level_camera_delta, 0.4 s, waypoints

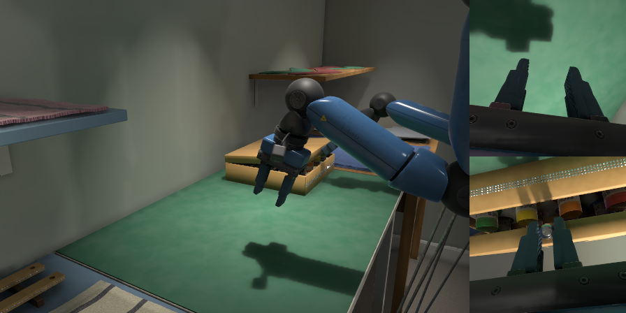R 304 310 1163, -60 71 37, -52 0 -85, 18. L 75 297 744, -27 95 16, -81 -31 49, 46. Base. Camera 426, 0 27 96, 100 1 0

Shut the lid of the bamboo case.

R502502498499500500496 L500500500 B500500500
